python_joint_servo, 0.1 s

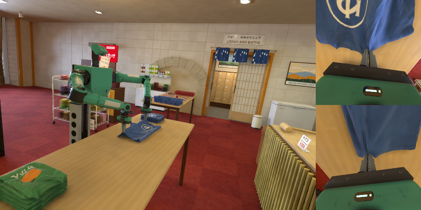R joints 74 45 -97 105 -106 75 -27, 541 -211 66, 0 0 -100, 100 -1 0, 2. L joints 91 43 -120 105 83 -62 -27, 543 225 66, 0 0 -100, -100 1 0, 3. Torso joints 697. Base. Camera 1246 -1415 593, -33 92 -20, 93 35 10
right.servo_j([1.299, 0.786, -1.699, 1.827, -1.846, 1.310, -0.473])
right.gripper.move(0.002)
left.servo_j([1.591, 0.742, -2.093, 1.827, 1.441, -1.074, -0.466])
left.gripper.move(0.003)
torso.move(0.697)
base.move(0.000, 0.000, 0.000)

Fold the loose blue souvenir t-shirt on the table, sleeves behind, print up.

right.servo_j([1.334, 0.783, -1.675, 1.818, -1.803, 1.349, -0.494])
left.servo_j([1.624, 0.746, -2.067, 1.818, 1.487, -1.114, -0.498])
left.gripper.move(0.001)
